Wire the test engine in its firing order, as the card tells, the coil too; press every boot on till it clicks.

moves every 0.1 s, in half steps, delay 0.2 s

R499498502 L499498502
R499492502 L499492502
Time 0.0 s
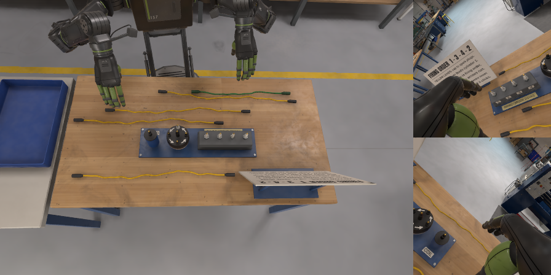C568 R432688369500600500518500402096t515488623i521606624m504606625r487607622l472604602e375686424 L538689399500600501482499598096t515512623i521394624m504394625r487393622l472396602e571692464

R501480503e503482499 L499480502e498482499
R500464504e501468498 L498464503e500468500
R498450503e501456498 L500450504e498456499
R499446502e503450499 L499444502e497450496
R499446502e503450499 L499446502e497450498
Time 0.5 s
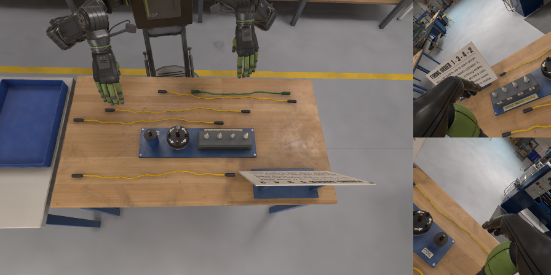C568 R432681369500600500518500402096t515488623i521606624m504606625r487607622l472604602e375679424 L538682399500600501482499598096t515512623i521394624m504394625r487393622l472396602e570685464

R499452502e503454499 L498452503e498454499
R498458503e501460498 L498458503e500460500
R498460503e500462500 L499460502e500462500
R499468502e498468499 L499468502e502468501
R499482502e498480499 Le502482501
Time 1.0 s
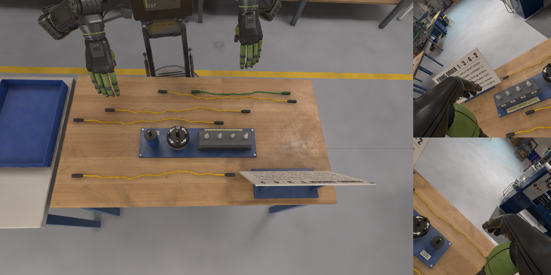C568 R432669369500600500518500402096t515488623i521606624m504606625r487607622l472604602e375667424 L538669399500600501482499598096t515512623i521394624m504394625r487393622l472396602e570673464

L501494503
hold
R500498504
R500496504 L498496503
hold
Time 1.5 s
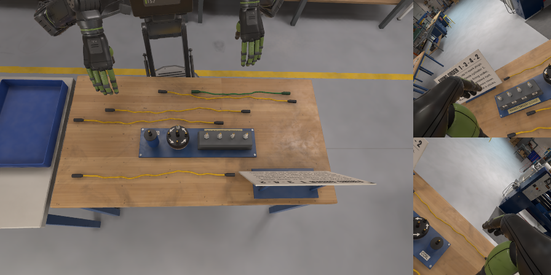C568 R432667369500600500518500402096t515488623i521606624m504606625r487607622l472604602e375665424 L538667399500600501482499598096t515512623i521394624m504394625r487393622l472396602e571671464

hold
Li501500500m501500500r500516501l500505502
Li502500500r500543492l502529507
Li502500500m502500500r502561465l506557491
Lr503545449l507557463
Lr502519460l504530455
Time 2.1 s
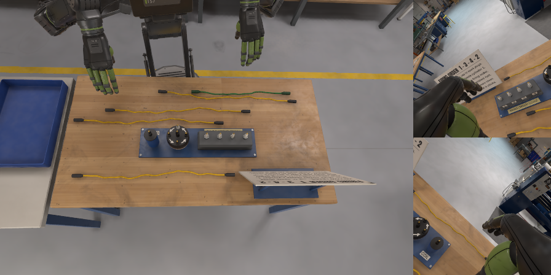C568 R432667369500600500518500402096t515488623i521606624m504606625r487607622l472604602e375664424 L538667399500600501482499598096t515512623i523395624m505394625r487428617l473417609e571671464

Ll500506469
Ll500498489
Lr500500496l501499496
Lr500499497
Ri501500500m501500500r500484501l500495502 Lr500500498
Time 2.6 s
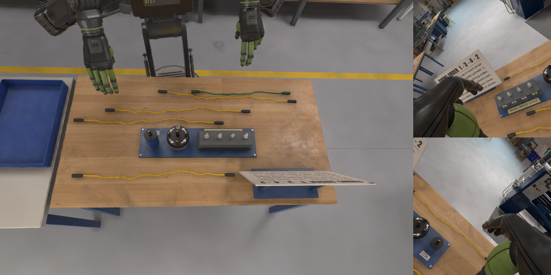C568 R432667369500600500518500402096t515488623i521606624m504606625r487607622l472604602e375664424 L538667399500600501482499598096t515512623i523394624m506394625r490460569l478461561e571671464

Ri502500500r500456492l502471507 Lr500500499
Ri502500500m502500500r502439465l506443491
Rr503455448l507443463
Rl504470455
Rl500494469
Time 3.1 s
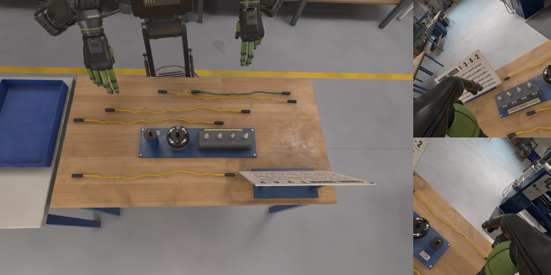C568 R432667369500600500518500402096t515488623i523605624m506606625r489548598l476555602e375664424 L538667399500600501482499598096t515512623i523394624m506394625r490460567l479461560e571671464

Rl500502489
Rr500501496l501501496
R501498503
R504500505500500496500r500500498
R510502506503498490500r500500499
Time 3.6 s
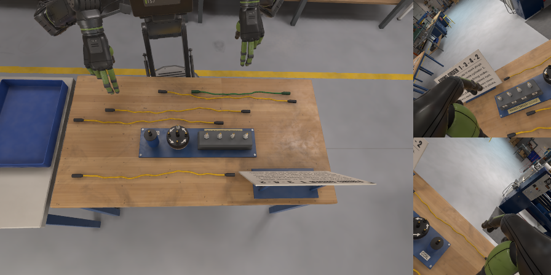C568 R432667369500600500518500402096t515488623i523606624m506606625r490540568l479539560e375664424 L538667399500600501482499598096t515512623i523394624m506394625r490460567l479461560e571671464

R516506509505498487500e495506502
R524508511508496482500e495506502
R531508515509496475500e492508502
R536510518513496468500e493516501
R540506522518498464500e493518501
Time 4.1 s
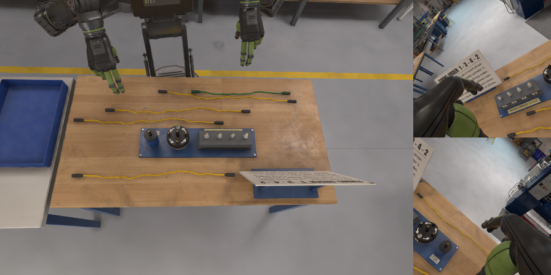C568 R438669371512599505521502402096t515488623i523606624m506606625r490540566l479539560e373666424 L538667399500600501482499598096t515512623i523394624m506394625r490460567l479461560e571671464

R544502527521498459500e490520501
R549498532525498455500e486518504
R548492536530500450500e483520506
R548484541537502447500e485526506
R546472542541502443500e485528506
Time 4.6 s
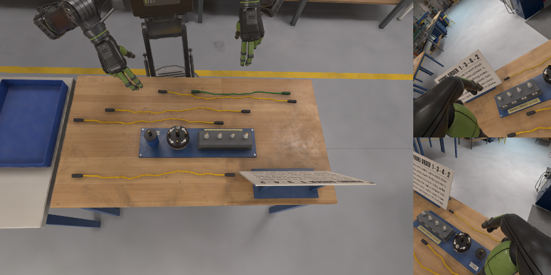C568 R451669378547585523525512404096t515488623i523606624m506606625r490540566l479539560e370671425 L538667399500600501482499598096t515512623i523394624m506394625r490460567l479461560e571671464

R539462540549504441500e481526510
R531450538556506437500e478524511
R521442532564508435500e481530510
R510430524571508434500e480526512
R496428511579508437500e479526513
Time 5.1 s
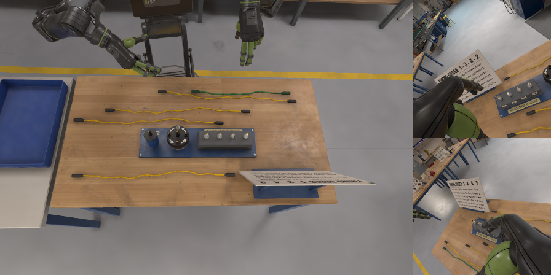C568 R464658389582531547535537414096t515488623i523606624m506606625r490540566l479539560e364678428 L538667399500600501482499598096t515512623i523394624m506394625r490460567l479461560e570670464

R480424495585508435500e478526515
R466428479591508436500e481528514
R454436460595508436500e480524516
R448444446601506435500e482524515
R451448436606504433500e491514509
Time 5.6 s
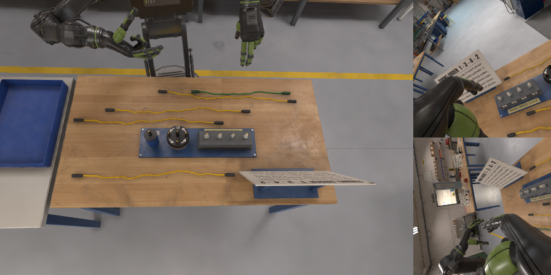C568 R459635387578445529562563452096t515488623i523606624m506606625r490540566l479539560e358684433 L538667399500600501482499598096t515512623i523394624m506394625r490460567l479461560e570671464

R465452432608500434500
R477466434607496436500
R485488437606494438500
R489512439605494440500
R494534446604492441500
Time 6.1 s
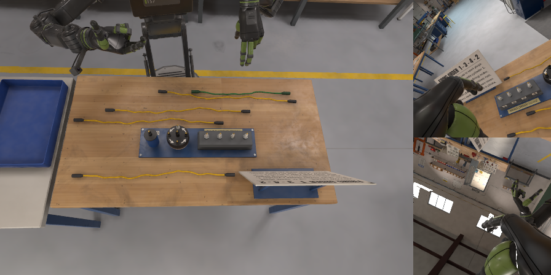C568 R447623365531419451594533506096t515488623i523606624m506606625r490540566l479539560e358686433 L538667399500600501482499598096t515512623i523394624m506394625r490460567l479461560e570671464

R498554455602494445500
R504568468602496449500e512490491
R510580483599498450500e515490490
R511588497596502455500e511494492
R502598508594508459500e507494495
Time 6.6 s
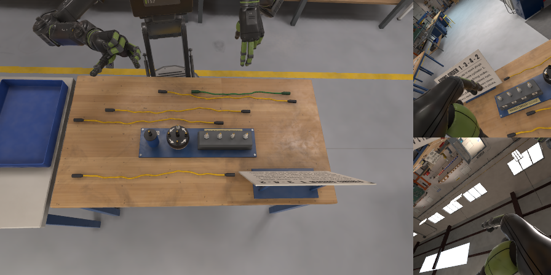C568 R446639350507487401594467511096t515488623i523606624m506606625r490540566l479539560e361684430 L538667399500600501482499598096t515512623i523394624m506394625r490460567l479461560e570671464

R473612512592518462500e493502505
R426626514589530465500e466514524
R386634519582540468500e444518542
R371630529576546471500e440514549
R379616540568548476500
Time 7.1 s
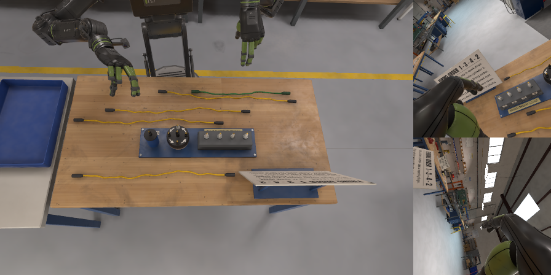C568 R437674353503565424572446456096t515488623i523606624m506606625r490540566l479539560e354686435 L538667399500600501482499598096t515512623i523394624m506394625r490460567l479461560e571671464

R391600547559548480500
R406582553553546484500
R419568555546542487500
R429556552537538491500
R441544547531532494500
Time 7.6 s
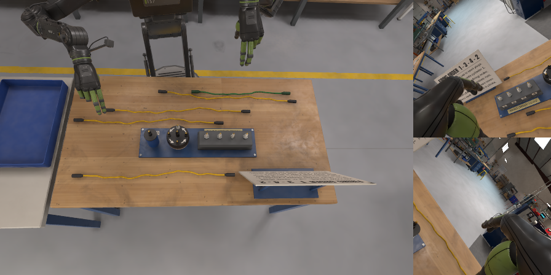C568 R406704367498596473531474408096t515488623i523606624m506606625r490540566l479539560e341688449 L538667399500600501482499598096t515512623i523394624m506394625r490460567l479461560e570671464

R451534543525526496500
R462524536520522497500
R474516527514516499500
R487506515509510500500
R496500507504504500500
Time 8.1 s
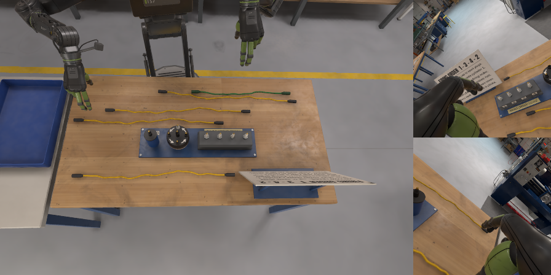C568 R392715379500600497504497400096t515488623i523606624m506606625r490540566l479539560e336687456 L537667399500600501482499598096t515512623i523394624m506394625r490460567l479461560e570671464

hold
R501498503
hold
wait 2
R501496503
R503494504
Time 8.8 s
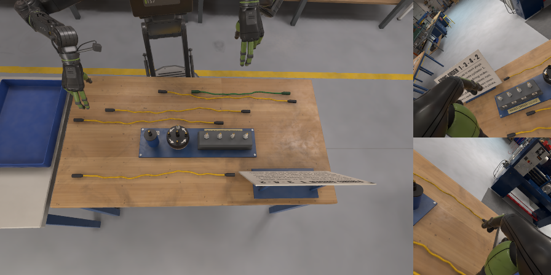C568 R391716380500600500501500400096t515488623i523606624m506606625r490540566l479539560e336687456 L538667399500600501482499598096t515512623i523394624m506394625r490460567l479461560e570671464

hold
hold
hold
R501498503 B504499500
B512497500
B523495500
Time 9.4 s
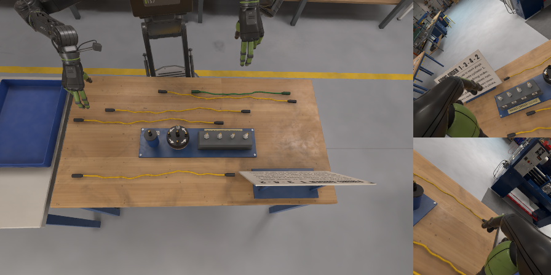C568 R391715380500600500501500400096t515488623i523606624m506606625r490540566l479539560e336687455 L538667399500600501482499598096t515512623i523394624m506394625r490460567l479461560e570671463

B534492501
B542490501
B547489501
B550489500
B550489500
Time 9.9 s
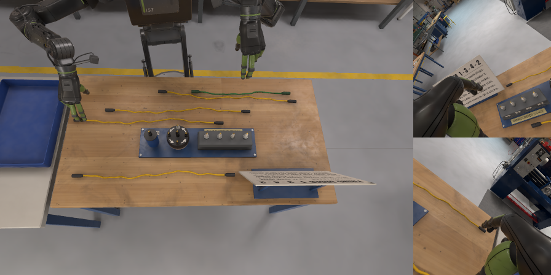C568 R391715360500600500502500400096t515488623i523606624m506606625r490540566l479539560e336687436 L537667379500600501482499598096t515512623i523394624m506394625r490460567l479461560e569671444

B546489501
B540490501
B532492501
B523495500
B512498500
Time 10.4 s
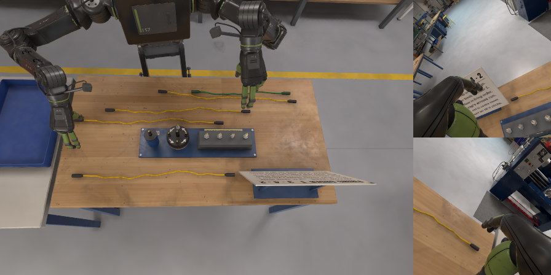C568 R390716336500600501502501400096t515488623i523606624m506606625r490540566l479539560e334686412 L536667355500600501482499598096t515512623i523394624m506394625r490460567l479461560e569671421

hold
hold
hold
hold
hold
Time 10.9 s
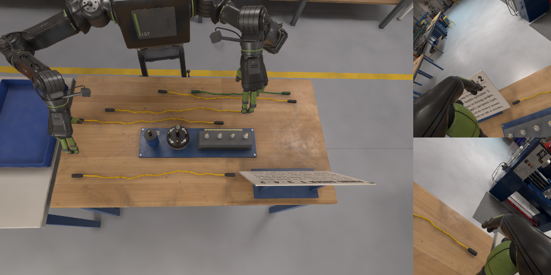C568 R390715334500600500502500400096t515488623i523606624m506606625r490540566l479539560e334686409 L536667354500600501482499598096t515512623i523394624m506394625r490460567l479461560e569671418

hold
hold
hold
R500496504t500501500i500499500m500499500 L500498504t500499500i500501500m500501500
R490502501t500512501i500485501m500488500 L497508498500502500500t500488501i500515501m500512500
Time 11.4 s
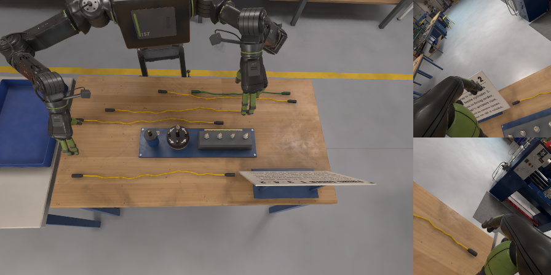C568 R390715333500600500502500400096t515488623i523606624m506606625r490540566l479539560e334687408 L536667352500600501482499598096t515512623i523394624m506394625r490460567l479461560e569671418

R478510494i500485501 L491520491500506500500e504504505
R466520488t500513501i500488500m500488500 L486544481498508499500t500487501i501512500m500512500e510514510
R460530482t500511500i500489500m500488500 L484564471497508501500t500489500i501511500m500512500e505530503
R462538481t500512500i500488500m500488500 L486578464499506502500t500488500i500512500m500512500e501542498
R470544481t500512500i500488500m500488500 L490588460500506500500t500488500i500512500m500512500e498546499
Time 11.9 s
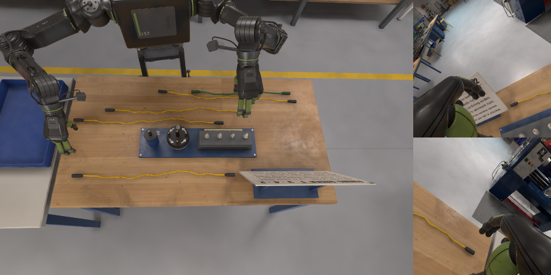C568 R383720330500600500502500400069t515504625i523587625m506590625r490540566l479539560e333686412 L533676348500600500487500599069t515496625i524413625m506410625r490460567l479461560e570674418

R477544480t500511500i500488500m500488500 L495590460500506500500t500489500i500512500m500512500
R479542479t500510500i500495500m500488500 L496588461t500490500i500505500m500512500
R483546481t500509500i500495500m500495500 L498590462497504501500t500491500i500505500m500505500
R485542482t500503500m500496500 L500590463497504501500t500497500m500504500e487554495
R488544484t500503500 L500590463t500497500e485548494
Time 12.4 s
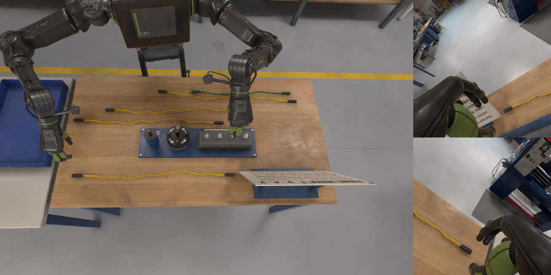C568 R376732324500600501502501400035t515521625i523572625m506572625r490540566l479539560e333689413 L531701337500600501492499600036t515479625i524428625m506428625r490460567l479461560e568686418

R488544484t500507498i500496499m500495498r500500499l500500499 L500590463500502500500t500493498i499504499m500505498r500500499l500500499e483542493
R488544484t500501500i500499500m500499500r499500500l500499500 L502590464498504499500t500499500i500501500m500501500l500501500
R489544482t500499500r499500500l500499500 L501592466t500501500l500501500
R493544484r500500501 L501592469498502499500
R493544487 L502594471500504500500i500499500
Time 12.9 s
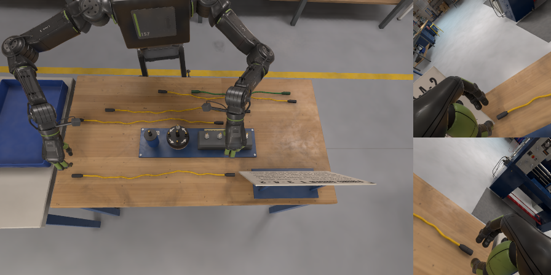C568 R372745319500600501502501400029t515525624i523568625m506569625r490540566l479539560e334693411 L530727326500600500494500600029t515475624i524431625m506431625r490460566l479461559e564699416

R494546490l500501500 L502594476l500499500
R493546492 L503594479497502501500
R497544494r500500499 L503592483
R497540496 L501586489498502499500e479528497
R501528498 L502564497e485518498
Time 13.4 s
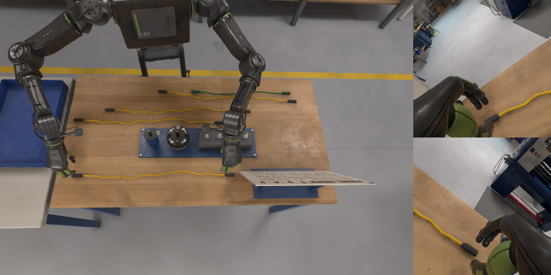C568 R370759315500600501502501400030t515524624i523569625m506569625r490540567l478539560e337699409 L531753319500600500497500600030t515476624i524431625m506431625r490460566l478461559e557709415

R502518501 L503540499
R501506503 L502518501
L501504503
hold
hold
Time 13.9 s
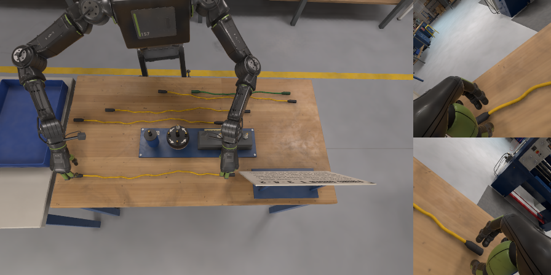C568 R370764315500600500502500400030t515524624i523569625m506569625r490540566l478539559e338700408 L531764318500600500498500600030t515476624i524431625m506431625r490460566l478461559e555712415

hold
hold
L503496504
R503496502
L503496504
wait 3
R503502495t500503500i500498500m500498500
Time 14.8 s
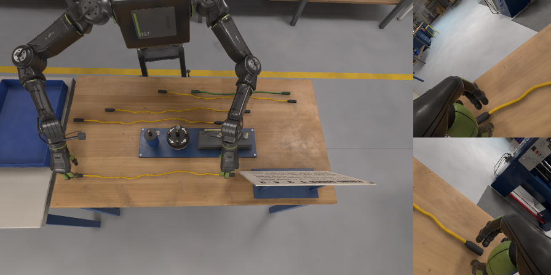C568 R370764315500600500502500400030t515524624i523569625m506569625r490540566l478539559e338700408 L531763318500600500498500600030t515476624i524431625m506431625r490460566l478461559e555712416

R504508489t501513497i500493498m500493498r500501498l501500498
R507518483498498499500t500505499i500497499m500497499r500501500l501500500
R507524479t501514496i499493498m500493497r500500498l500500498
R506526485t499494502i500503501m500503501r500500501l500500501
R504522493
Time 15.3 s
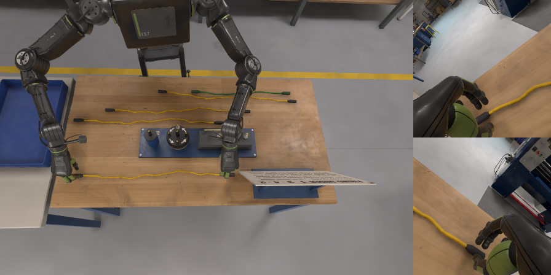C568 R371768311500600500503500400014t516534622i523563624m506563624r490540565l479539558e342703405 L531763318500600500498500600030t515476624i524431625m506431625r490460566l478461559e555712416

R502520501
R501516503
R501512503
R501506503
hold
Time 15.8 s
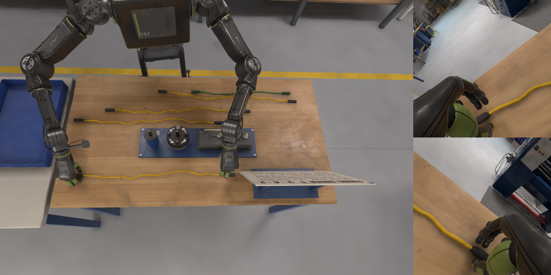C568 R371773310500600500503500400025t514527624i523567625m506567625r490540566l479539559e344706404 L531763318500600500498500600030t515476624i524431625m506431625r490460566l478461559e555712416

R501500503
Rt501500500
hold
Rt501506500i500496500m500495500
Rt500505500
Rt500506500i500496500m500495500
Rt500506500i500496500m500495500
Ri500496500m500495500
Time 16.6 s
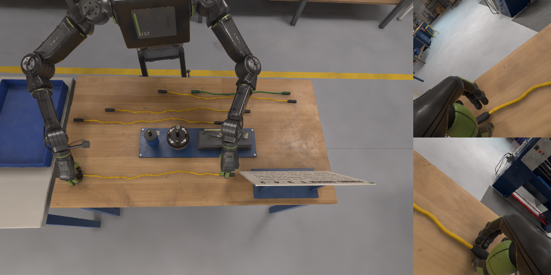C568 R371774310500600500503500400018t515530625i523563625m506563625r490540566l479539559e344706404 L531763318500600500498500600030t515476624i524431625m506431625r490460566l478461559e555712416

Rt500502499i500496500m501500500
Ri500495500m500501499
Rt501507499i500499500m500497499
Rt501514496i499497498m499494498r500500498l500500499
Rt502520494i499495497m499491497r500500497l500500497
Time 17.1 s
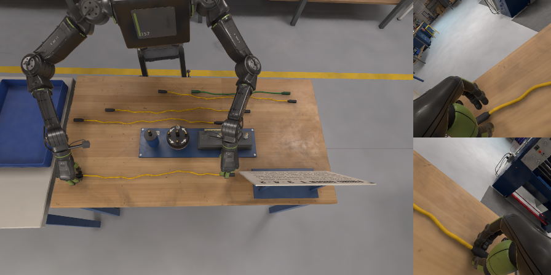C568 R371774310500600500503500400014t515530625i524558626m506561625r490540566l479539559e344706404 L531763318500600500498500600030t515476624i524431625m506431625r490460566l478461559e555712416

Rt502521493i499492497r500500497l501500497
Rt502519494m500491496r500500497
Rr500500497l501501498
Rr500500497l500500498
R495498502r500500497l500500498
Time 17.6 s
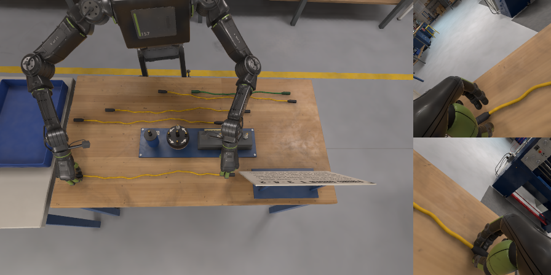C568 R371774310500600500503500400011t515533625i524559625m506560625r490540562l479540556e344706404 L531763318500600500498500600030t515476624i524431625m506431625r490460566l478461559e555712416

R487496502r500501497l500500498
R472494500
R463492500t501518494r500501498l500501498
R467492502500500500500
R476494502
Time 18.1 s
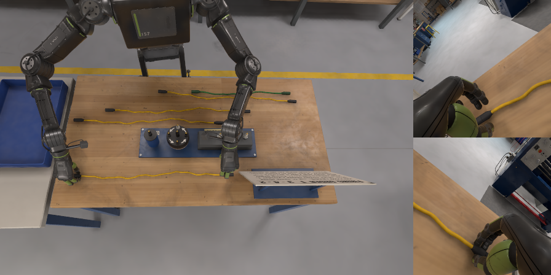C568 R367773309500600500503500400011t516533625i524559625m507560625r490541558l479540553e343705405 L531763318500600500498500600030t515476624i524431625m506431625r490460566l478461559e555712416

R487496502r499501499l500501499e500492496
hold
hold
hold
L499504497
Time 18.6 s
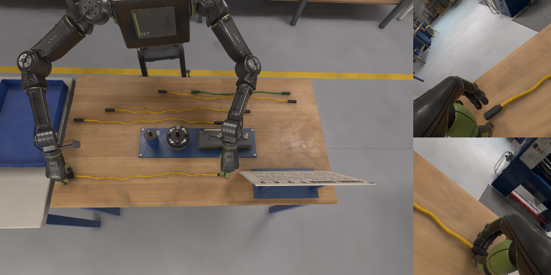C568 R362773309500600500503500400011t515533625i524559625m507560625r490542556l478542551e342704405 L531763318500600500498500600030t515476624i524431625m506431625r490460566l478461559e555712416

L498512492499498502500t501491498i499504499m500505498l501500499
L494524485t500497500i500503500m500502500l501500500
L495532484500496500500t501489498i499506499m500506499r500499499l500500499
L495532488t499503501i500499501m500499501r500500501l500500501
L498528495t499503501i500499500r500500501
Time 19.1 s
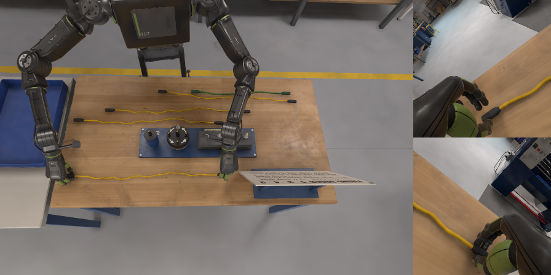C568 R362773309500600500503500400011t515533625i524559625m507560625r490542556l478542551e342704405 L530768316500600500497500600022t515471623i523434625m506434625r490460566l479461559e551713413

L500524500
L501520503
L501512503t500501500
L503506502
L502502501
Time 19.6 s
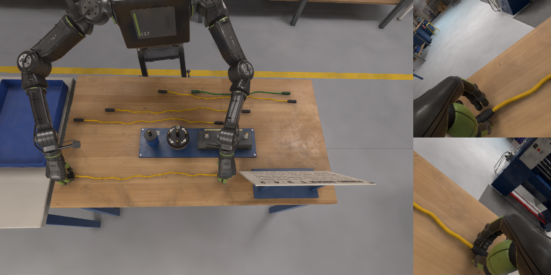C568 R363773309500600500503500400011t515533625i524559625m507560625r490542556l478542551e342704405 L529775314500600500495500600024t515473624i523434625m506433625r490460566l479461560e548715412

hold
hold
hold
Lt500495500i500503500m500505500
hold
Li500503501m500505500
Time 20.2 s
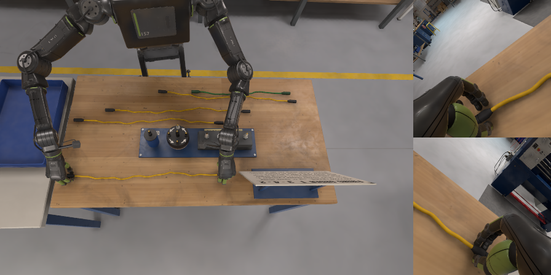C568 R363773309500600500503500400011t515533625i524559625m507560625r490542556l478542551e342704405 L529775314500600500495500600024t515473624i523434625m506434625r490460566l479461560e547715412

Lt500495500i500503501m500505500
Li500505500m500505500
L503502504t500495500i500507500m500506500
Rt500518494m499490495r500501500 L503502504t501499499i500506499m500500499
Li500506499
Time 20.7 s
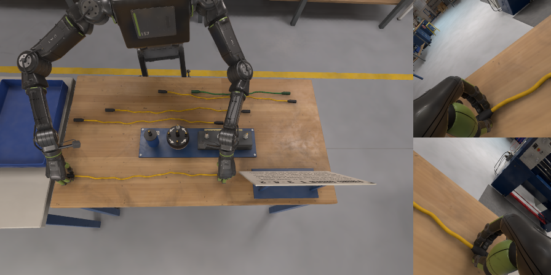C568 R363773309500600500503500400011t515533625i524559625m507560625r490542556l478542551e342704405 L529775314500600500496500600014t514470625i523441626m506441626r490460566l479461560e547715412

Lt501492498i500503499m500505498r500500499
Lt501485496i499505498m500508497r500500497l500500498
Lt502479494i498507497m499510497
Lt502479494i498508497r500500497l501500497
Lm499509496r500500497
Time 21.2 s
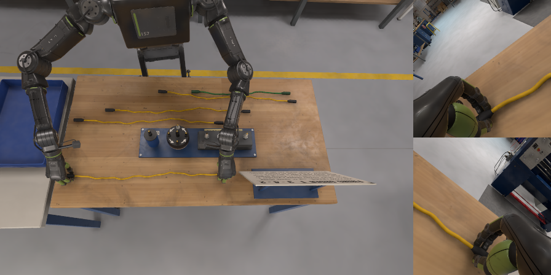C568 R363773309500600500503500400011t515533625i524559625m506559625r490543556l478542551e342704405 L529775314500600500495500600011t515469624i524443625m506442625r490460564l478461558e547715412

Lr500500497l501499498
R502492501 L503496504r500500497l501500498
R503482504 L502486505r500500497l500500498
R501462514 L501466514
R500442528 L500442528m500510496r500499497l500500498
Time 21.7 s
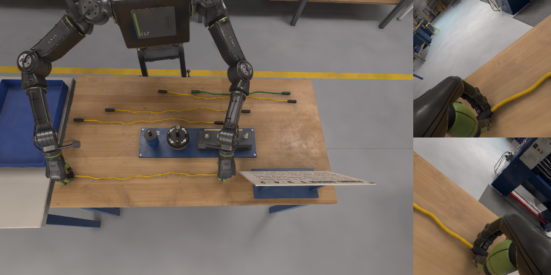C568 R363772309500600500503500400011t515533625i524559625m506559625r490543556l478542551e341703405 L529774314500600500496500600011t515468625i523443626m506442626r490460560l479460555e548715412

R499426543 L502426542499500502500
R498420552 L502422554500500504500l500499498
R498428549503498495500 L503430552501500510500e547480531
R499444534507496488500 L504444539501500519500t501481494r499499499l500499499e538482526
R499460518508494482500 L504460525499500527500
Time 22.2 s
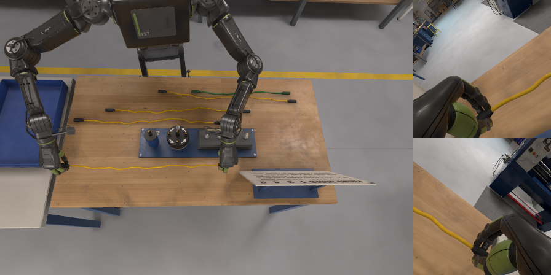C568 R362754320502600500503500400011t515533625i524559625m506559625r490543556l478542551e332693415 L529757325497600499495501600011t515468625i523443626m506442626r490459557l478459552e560712420

R498474508510492478500 L505472519498500533500
R496478503511492476500 L508476518497500537500m500510495r500498499l500499499
R501478503509492475500 L509478521496500539500
R503478504509492475500 L507478525496500539500
R501480503509492475500 L505478528496498537500
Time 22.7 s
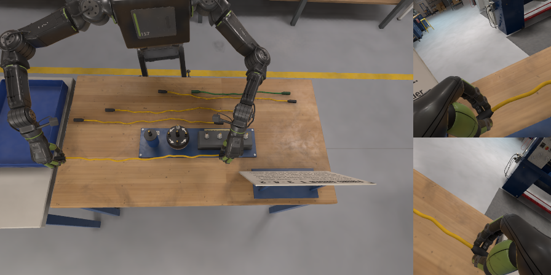C568 R362747322521597509511507401011t515533625i524559625m506559625r490543556l478542551e331691416 L529749330467594497495501600011t515469625i523443626m507443626r490457556l478458551e568712429

R503482502509492475500 L507478529496498537500
R507482504509492475500 L506480531495498538500
R511482504509492475500 L504482530493498537500
R519482504509492475500t500517494i498491497 L503482531491496536500
R528482504509492475500 L502482533491494536500
